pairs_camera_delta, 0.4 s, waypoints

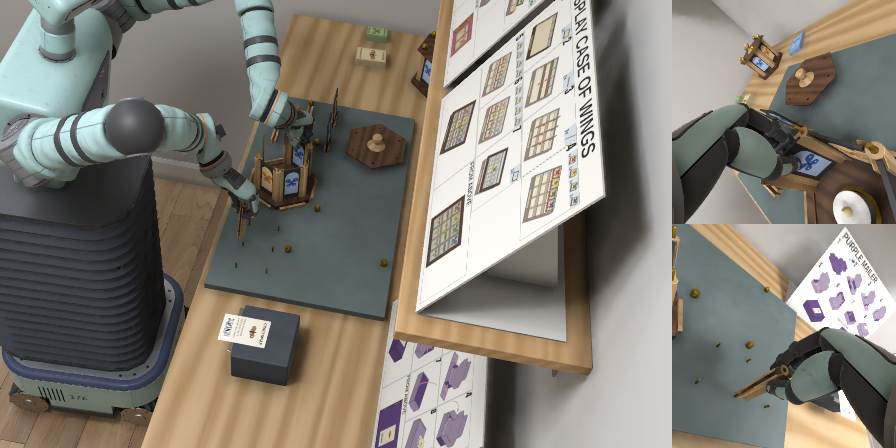R -191 -27 1648, -9 64 76, 88 41 -24, 6, tips 13 31 104, 20 51 105, 6 48 105. L -81 -182 1815, -10 60 79, -64 57 -51, 1, tips 12 -31 104, 20 -44 105, 6 -44 106. Base. Camera 2199, 9 -65 -76

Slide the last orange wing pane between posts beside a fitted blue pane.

R: position x=+15 y=-88 z=-33 rotation rx=+3.3 ry=-19.4 rz=-23.1 grip=-6 thumb thumb_x=+0 thumb_y=+3 thumb_z=-1 index index_x=+0 index_y=-1 index_z=+0 middle middle_x=+0 middle_y=-1 middle_z=+0 | L: position x=+6 y=-26 z=-17 rotation rx=-0.2 ry=+2.0 rz=+2.3 grip=+15 thumb thumb_x=+0 thumb_y=+8 thumb_z=+0 index index_x=+0 index_y=-11 index_z=+0 middle middle_x=+0 middle_y=-12 middle_z=+0 | base forward=+0 left=+0 turn_left=+0.0
